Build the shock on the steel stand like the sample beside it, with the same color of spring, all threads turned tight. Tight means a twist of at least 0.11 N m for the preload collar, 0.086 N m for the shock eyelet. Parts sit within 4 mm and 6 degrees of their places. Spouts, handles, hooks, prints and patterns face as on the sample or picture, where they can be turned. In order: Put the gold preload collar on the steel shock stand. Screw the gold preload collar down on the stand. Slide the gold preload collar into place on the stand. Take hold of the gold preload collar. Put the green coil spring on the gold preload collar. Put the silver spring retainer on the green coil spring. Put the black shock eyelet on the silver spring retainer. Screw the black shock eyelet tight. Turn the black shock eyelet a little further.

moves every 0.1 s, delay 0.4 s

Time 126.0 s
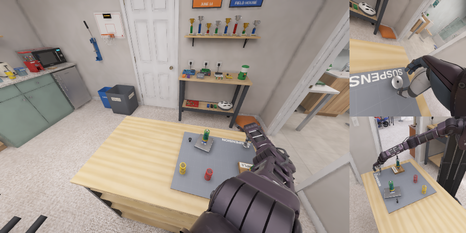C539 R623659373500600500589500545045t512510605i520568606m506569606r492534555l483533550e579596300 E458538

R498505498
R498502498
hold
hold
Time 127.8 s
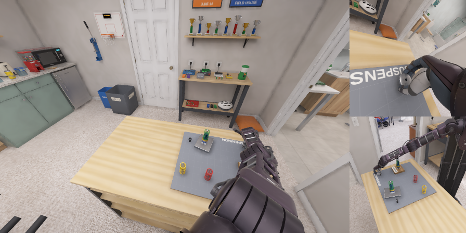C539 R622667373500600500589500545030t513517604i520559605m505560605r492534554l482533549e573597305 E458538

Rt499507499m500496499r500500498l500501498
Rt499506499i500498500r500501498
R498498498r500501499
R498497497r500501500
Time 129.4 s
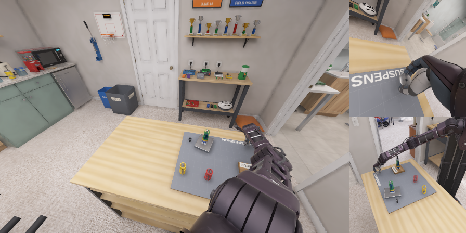C539 R621656373500600500589500547030t512517604i520559605m505560605r492534550l482534545e582594298 E458538

R461458502500484500500
R456467502499482500500r500500499
R451478502499480500500
R446488503500478501500e501497501
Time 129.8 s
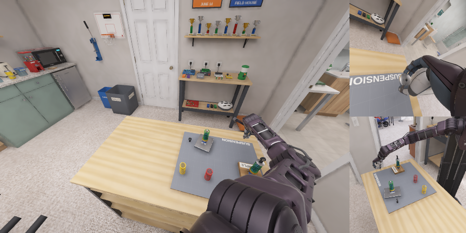C539 R611638374501600500581499559030t512517604i520559605m505560606r492535549l482534545e590588291 E458538

R442495504500476501500e500496503
R439499504500475501500e498495508
R440499504500475501500
R442499504500476501500
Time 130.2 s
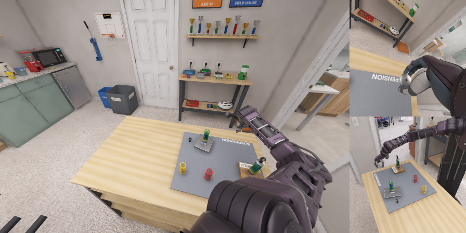C539 R592628375501600500562499578030t512517605i520559605m505560606r492535548l482535544e591587289 E458538

R445499504500477500500
R452499503500480500500
R459499502500483501500
R470499501500488501500
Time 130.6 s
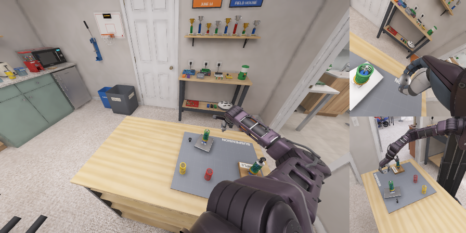C539 R569627376501600500532500595030t512517605i520559605m505560606r492535548l482535544e590585292 E458538

R481499501500492501500
R491499501
R496499500
hold
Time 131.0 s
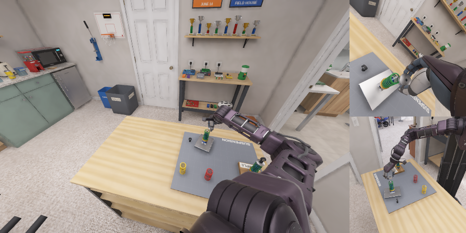C539 R553627377501600500509500600030t512517605i520559605m505560606r492535548l482535544e588582297 E458538

hold
hold
hold
hold
R500500500
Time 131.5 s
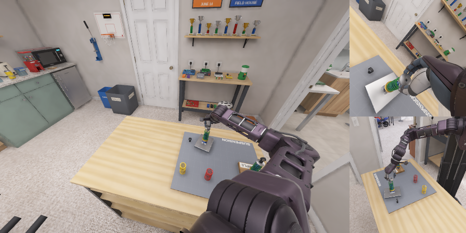C539 R550627378500600500506500600030t512517605i520559605m505560606r492535548l482535544e588581298 E458538

hold
hold
R499500500
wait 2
R499502501500499498500
R500505503500499497500
R500506503e499493505
R501505503
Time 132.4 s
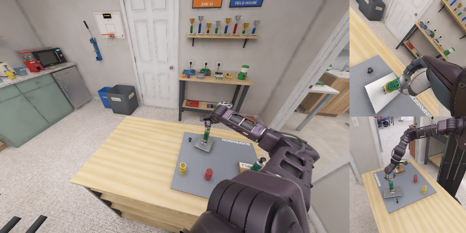C539 R551627378500600500506500600030t512517605i520559605m505560606r492535548l482535544e588581298 E458538

R501504502
R501503501
R501502501
R501503501
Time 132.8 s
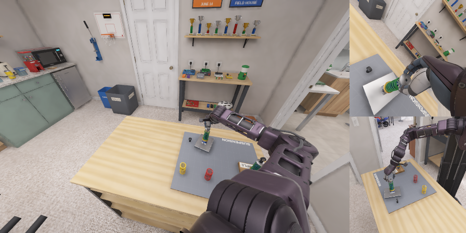C539 R551629379503600500505500600030t512517605i520559605m505560606r492535548l482535544e587579300 E458538

R500504500
R499505500
R499507499
R498508499
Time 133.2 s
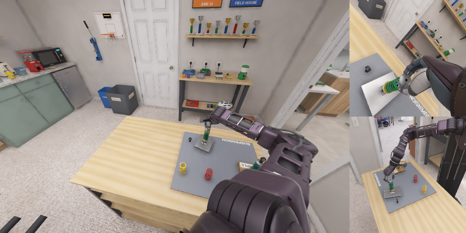C539 R552631380502600500505500600030t512517605i520559605m505560606r492535548l482535544e587579301 E458538

R499509499
R499508500t501509498
R499505499
hold
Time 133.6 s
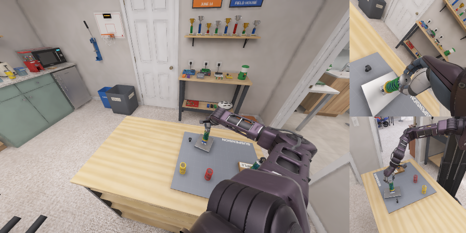C539 R552634380502600500505500600030t512517605i520558605m505560606r492535548l482535544e587579301 E458538

hold
hold
Rt500504499i500499500m500498499
Rt499500500i500499500m500499500
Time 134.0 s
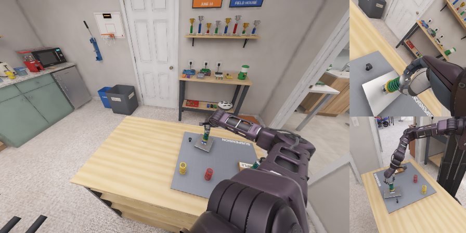C539 R552636380502600500505500600029t512517604i520559605m505560606r492535548l482535544e587579301 E458538

Rt500498500i500502500m500502500
Rt500496500i500504500m500504500
Rt500494500i500507500m500508500r500500502l500500501
Rt500496500i500506500r500499504l500500502
Rt500499500m500503499l500500503
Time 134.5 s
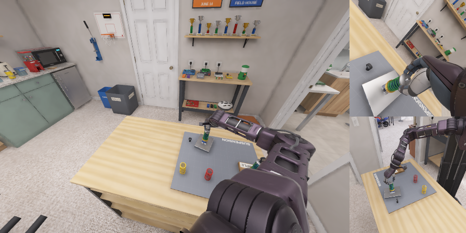C539 R552636380502600500505500600031t512516604i520559605m505560606r492535548l482535544e587579301 E458538

Rr500500503l500499504
R499497499r500500502l500498503
R499492499r500499502l500499502
R499483499r500500502l501499502
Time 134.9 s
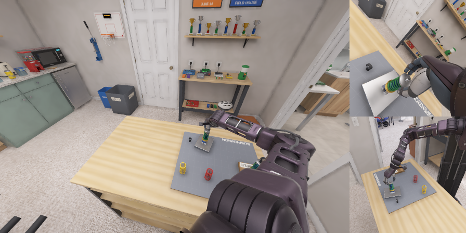C539 R552636380502600500505500600043t512511604i520566605m505568606r492534551l482535545e587579301 E458538

R499473500r500500502
R499472500
R499477499
R499486499500500499500
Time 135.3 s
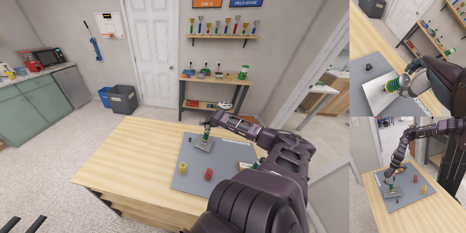C539 R552634380502600500505500600043t512512604i520567605m505567605r492534554l482533549e587579300 E458538

hold
R499498499
hold
hold
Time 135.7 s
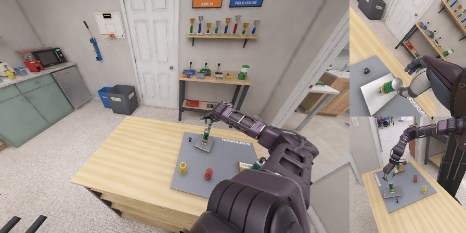C539 R552624380502600500505500600043t512512604i520567605m505567605r492534556l482532550e588579300 E458538

B500500501
B500500510
B500500527
B500500544
B500500556
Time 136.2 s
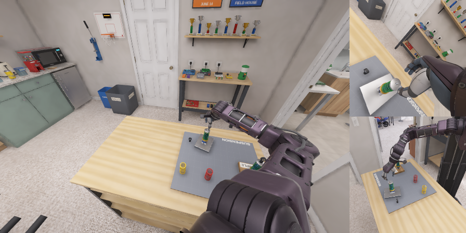C539 R552623380503600500505500600043t512512604i520567605m505567605r492534556l482532550e587579300 E458538

B500500559
B499500555
B499500544
B500500527
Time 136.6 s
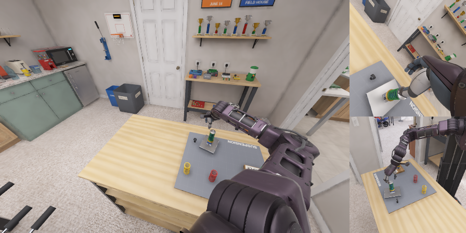C539 R552623380503600500505500600043t512512604i520567605m505567605r492534556l482532550e585579302 E458538

hold
hold
hold
hold
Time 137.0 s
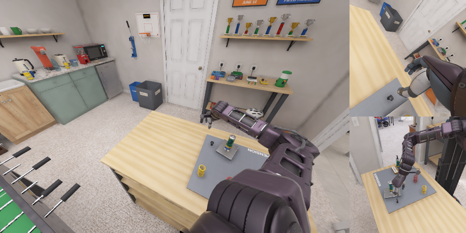C539 R552623380503600500505500600043t512512604i520567605m505567605r492534556l482532550e587579300 E458538

hold
R502504499500502500500t501503500i500497500m500497500
R506511498500505500500t501504500i500498500m500499500r500500499l500500499
R513521496500510501500t501508500i499497500m500497500r500500497l500500498
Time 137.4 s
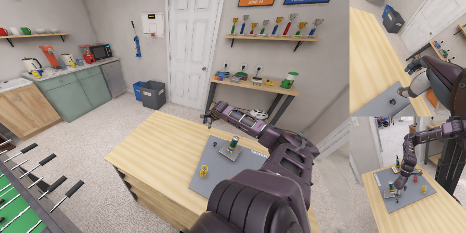C539 R552623380503600500505500600043t512512604i520567605m505567605r492534556l482532550e587579300 E458538

R518530494500514501500t500504500i500496500m500496500r499500500l500501500
R523538493501517501500t500504500i500496500m500496500l500500501
R526543493501519501500t500503500i500496500m500496500l500500501
R525540493500518501500t500503500i500496500m500496500r500500501e498515493
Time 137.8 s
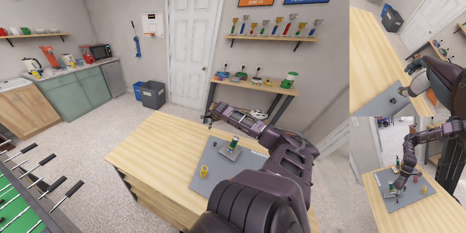C539 R554626380503600500510500600038t513515604i520565605m505566605r492534555l482532550e588580299 E458538

R521533494500515501500t500503500i500496500m500496500e497512496
R514524495501511500500t500501500i500499500m501500500
R508515497501507500500t500506499i500498500m500498500r500500498l500500499
R503507498t500501500i500499500m500499500r500500499l501500500
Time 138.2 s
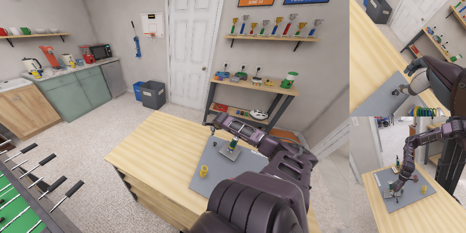C539 R563642377501600500533500594028t513520604i520560605m505561605r491534555l482533550e587587296 E458538

Rt500505499i500497500m500497500r500500499l500500499
Rt499500500i500499500m500499500r500500501l500500501
Rt499498500i500501500
hold
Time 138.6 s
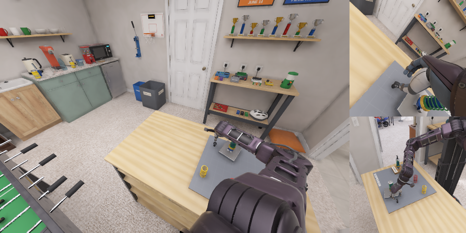C539 R569651376500600500546500589021t513524604i520557605m505558605r491534555l482533550e587591294 E458538

R499501499
R500505499
R500511499500501500500
R500516500
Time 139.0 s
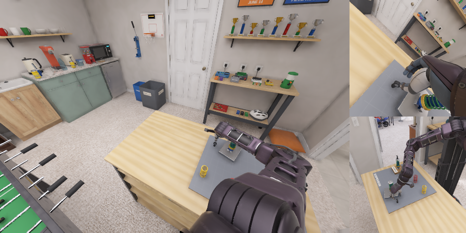C539 R569651376500600500546500589021t512523604i520556605m505557605r491534555l482533550e587591294 E458538

R499519499500501500500
R499518499
R500513499
R499508500
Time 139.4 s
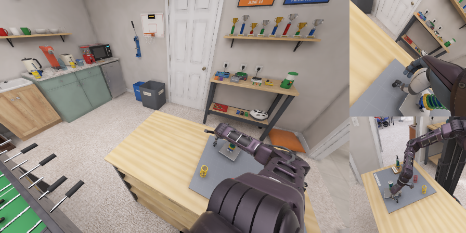C539 R569655376500600500546500589022t512522604i520557605m505557605r491534556l482533551e585593295 E458538

R499504499
hold
hold
hold
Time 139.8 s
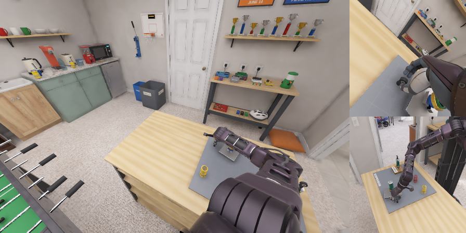C539 R569661375500600500547500588022t512522604i520557605m505557605r491534556l482533551e583596294 E458538

Rt500504500i500496500m500496500
hold
Ri500496500m500496500
Rt500503500i500496500m500496500
Ri500496500m500496500
Rt500503500i500495500m500496500
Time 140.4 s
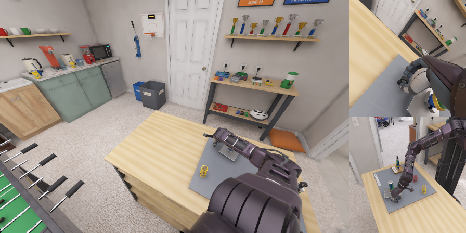C539 R569662375500600500547500588018t512524604i520555605m505555605r491534556l482533551e583596294 E458538

Rt500503500i500496500m500496500
Rt500503500
Rt500501500i500499500m500500499
Rt501505499i499498499m500498499r500500499l500500499
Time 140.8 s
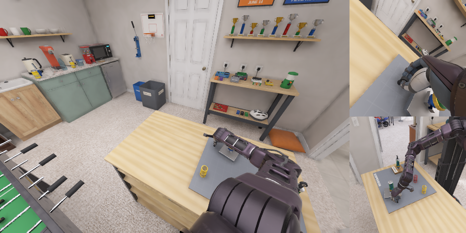C539 R569662375500600500547500588010t512527604i520550605m505550605r491534556l482533551e583596294 E458538

Rt501510497i499496498m500496498r500500497l501500498
Rt501511496i499495498m500495498
Rt501511496i499494498m499494498l501500498
Rr500500498l501500498
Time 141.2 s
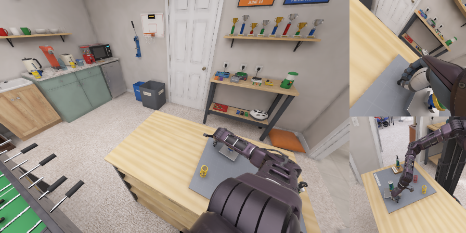C539 R569662375500600500547500588007t512528604i520548606m505548605r491534556l482533551e583596294 E458538

Rr500500498
Rr500500498l500500498
hold
Rr500500498l500500498
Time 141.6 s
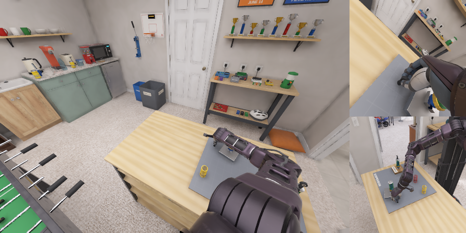C539 R569662375500600500547500588004t513530604i520547605m505547605r492534553l482533548e583596294 E458538

R499495500e500493503
R499487500e500485503
R499479499r500501498l500501499e500478502
R499473498e500475500
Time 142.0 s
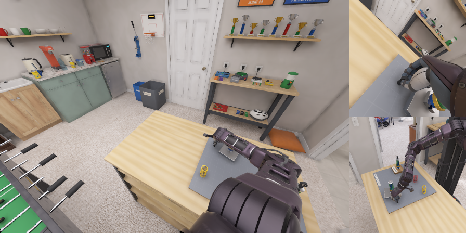C539 R569662375500600500547500588004t513530604i520547605m505547605r492534550l482533546e583596294 E458538

R499469499e501473501
R499471499e501474501
R500476499t500510497r500501499l500501499e500477501
R500479500e499479501
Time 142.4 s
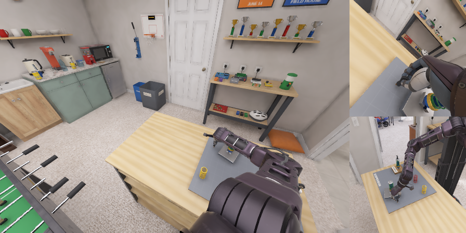C539 R569661375500600500547500588004t513530604i520547605m505547605r492534548l482534544e584595295 E458538

R499483500e497482501
Re497489501
R499497499
hold
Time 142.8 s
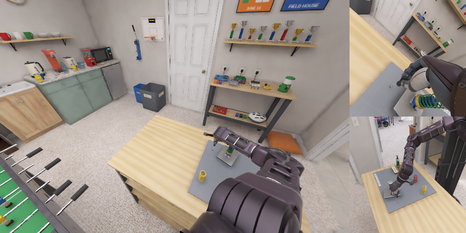C539 R569660376500600500547500588004t512530604i520547605m505547605r492535547l482535543e584594295 E458538

hold
hold
hold
R500494498
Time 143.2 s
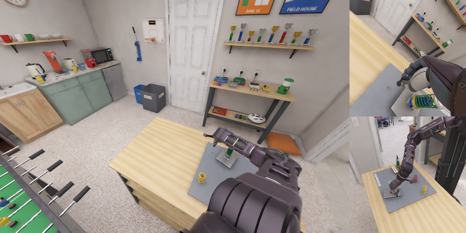C539 R569662376500600500547500588004t512530604i520547605m505547605r492535547l482535543e584595295 E458538

R502488497500498499500
R505478495501496499500
R508469493501493499500
R513465490501490499500
R517466486502487499500e518489473
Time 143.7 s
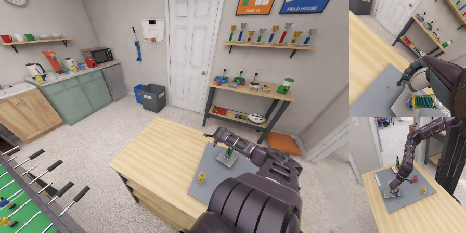C539 R570660375500600500547500588004t512530604i520547605m505547605r492535547l482535543e585594294 E458538

R523474482503483499500e516502462
R528483479504480499500e512509459
R531492479504479499500e509509460
R528497481504481499500e505507467
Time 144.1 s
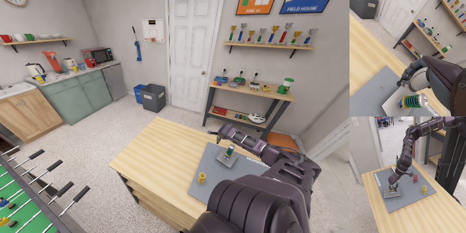C539 R574648372501600502536498593004t512530604i520547605m505547605r492535547l482535543e592587287 E458538

R520499486503486499500e502506478
R512500491502491500500e501503487
R505500496501495500500e501501495
hold
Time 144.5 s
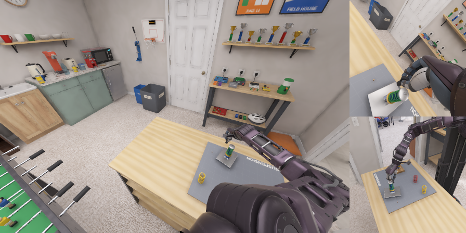C539 R585642365501600507511493599004t512530604i520547605m505547605r492535547l482535543e596591272 E458538

hold
hold
hold
hold
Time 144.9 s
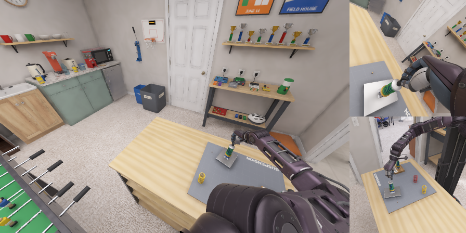C539 R590642362500600510499490600004t512530604i520547605m505547605r492535547l482535543e596591268 E458538

R497499500
hold
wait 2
R499502501504500498500
R500505503506501497500e493516495
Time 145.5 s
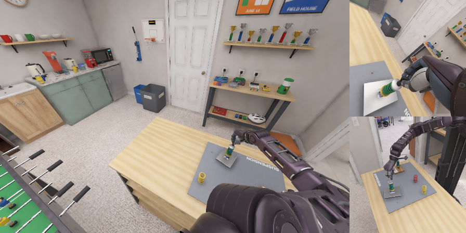C539 R590642362500600510499490600004t512530604i520547605m505547605r492535547l482535543e596591268 E458538

R500505504505501498500e491518497
R501505503e493512501
R501504503e496505503
R500504503
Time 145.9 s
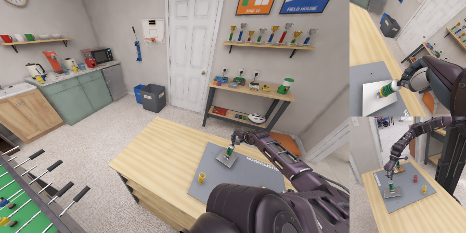C539 R590643362502599514499486599004t512530604i520547605m505547605r492535547l482535543e595594267 E458538

R500503503
R500503502
R499503500
R499505499
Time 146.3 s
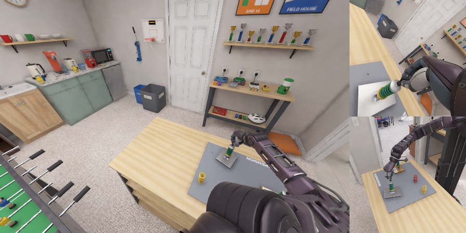C539 R591646364502599516500484599004t512530604i520547605m505547605r492535547l482535543e593598268 E458538

R499506499
R499507499
hold
hold
